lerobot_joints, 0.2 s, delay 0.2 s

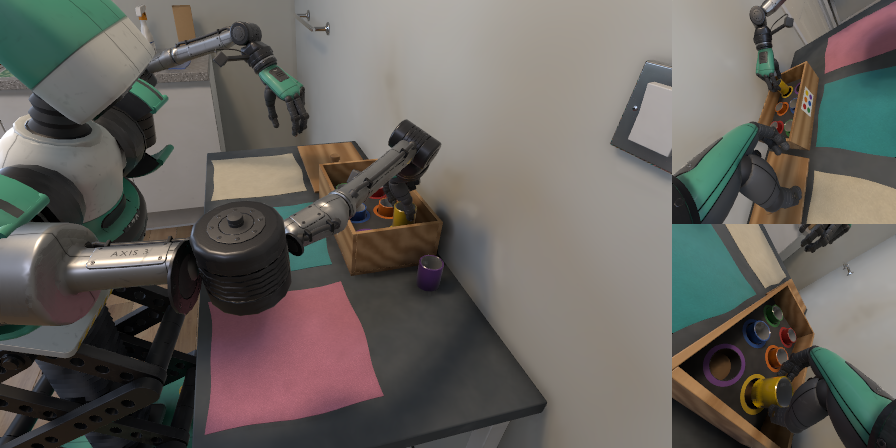R joints 109 6 -86 56 111 -59 -66, 643 123 885, 34 8 -94, -24 97 0, 38, tips 15 19 124, 24 72 125, 6 73 125, -10 42 56, -22 42 51. L joints 100 113 -61 126 116 -71 -26, 393 381 965, 7 8 -99, -77 63 0, 54, tips 15 -12 124, 24 -81 125, 6 -81 125, -10 -41 66, -21 -40 59. Torso joints 130. Base. Camera 461 -553 1312, 5 82 -56, 100 -5 2
{"right_j1.pos": 108.5, "right_j2.pos": 6.2, "right_j3.pos": -85.5, "right_j4.pos": 56.5, "right_j5.pos": 110.8, "right_j6.pos": -59.2, "right_j7.pos": -65.5, "right_grip.pos": 40, "right_thumb_x.pos": 15.3, "right_thumb_y.pos": 19.1, "right_thumb_z.pos": 124.1, "right_index_x.pos": 23.7, "right_index_y.pos": 71.9, "right_index_z.pos": 125.2, "right_middle_x.pos": 6.2, "right_middle_y.pos": 73.1, "right_middle_z.pos": 125.2, "right_ring_x.pos": -10.3, "right_ring_y.pos": 42.5, "right_ring_z.pos": 55.9, "right_little_x.pos": -21.9, "right_little_y.pos": 41.7, "right_little_z.pos": 50.7, "left_j1.pos": 100.1, "left_j2.pos": 113.1, "left_j3.pos": -60.9, "left_j4.pos": 125.8, "left_j5.pos": 116.0, "left_j6.pos": -71.1, "left_j7.pos": -25.8, "left_grip.pos": 57, "left_thumb_x.pos": 14.8, "left_thumb_y.pos": -11.7, "left_thumb_z.pos": 124.3, "left_index_x.pos": 24.3, "left_index_y.pos": -81.0, "left_index_z.pos": 125.3, "left_middle_x.pos": 6.4, "left_middle_y.pos": -81.3, "left_middle_z.pos": 125.0, "left_ring_x.pos": -10.2, "left_ring_y.pos": -40.7, "left_ring_z.pos": 66.1, "left_little_x.pos": -21.3, "left_little_y.pos": -39.5, "left_little_z.pos": 59.1, "t1.pos": 130.0, "forward.pos": 0.0, "left.pos": 0.0, "turn_left.pos": 0.0}

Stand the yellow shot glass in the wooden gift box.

{"right_j1.pos": 108.2, "right_j2.pos": 6.3, "right_j3.pos": -85.6, "right_j4.pos": 56.7, "right_j5.pos": 110.6, "right_j6.pos": -58.9, "right_j7.pos": -65.5, "right_grip.pos": 25, "right_thumb_x.pos": 16.3, "right_thumb_y.pos": 37.2, "right_thumb_z.pos": 120.4, "right_index_x.pos": 22.6, "right_index_y.pos": 62.5, "right_index_z.pos": 123.4, "right_middle_x.pos": 6.1, "right_middle_y.pos": 63.5, "right_middle_z.pos": 122.4, "right_ring_x.pos": -10.6, "right_ring_y.pos": 42.2, "right_ring_z.pos": 56.1, "right_little_x.pos": -21.5, "right_little_y.pos": 41.7, "right_little_z.pos": 50.6, "left_j1.pos": 100.1, "left_j2.pos": 113.1, "left_j3.pos": -60.9, "left_j4.pos": 125.8, "left_j5.pos": 116.0, "left_j6.pos": -71.1, "left_j7.pos": -25.8, "left_grip.pos": 57, "left_thumb_x.pos": 14.9, "left_thumb_y.pos": -11.2, "left_thumb_z.pos": 124.3, "left_index_x.pos": 24.3, "left_index_y.pos": -80.7, "left_index_z.pos": 125.3, "left_middle_x.pos": 6.4, "left_middle_y.pos": -81.3, "left_middle_z.pos": 124.9, "left_ring_x.pos": -10.2, "left_ring_y.pos": -40.7, "left_ring_z.pos": 66.2, "left_little_x.pos": -21.6, "left_little_y.pos": -39.5, "left_little_z.pos": 58.4, "t1.pos": 130.0, "forward.pos": 0.0, "left.pos": 0.0, "turn_left.pos": 0.0}
